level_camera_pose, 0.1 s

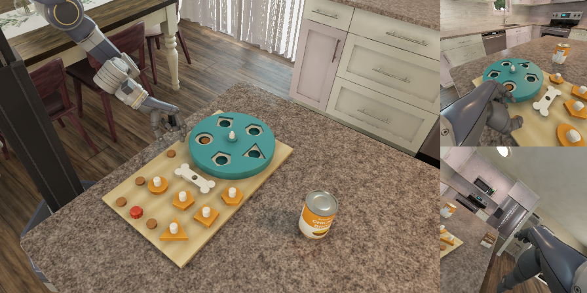R -433 482 396, 54 74 -40, 59 -67 -45, 96, tips 15 -12 123, 21 106 124, 4 106 125, -13 107 122, -28 104 102. L -134 654 674, 23 82 -53, -92 0 -39, 20, tips 15 -23 124, 15 -71 125, 6 -43 74, -10 -40 65, -21 -39 58. Base. Camera 720, 0 71 70, 100 0 0
R392620349554574460559433455096t500500500i500500500m500500500r500500500l500500500 L467664419523582447408500461020t500500500i500500500m500500500r500500500l500500500 B500500500

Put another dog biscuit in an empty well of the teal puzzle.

L464667418523582447408500461020t500499500i500501500r499499501
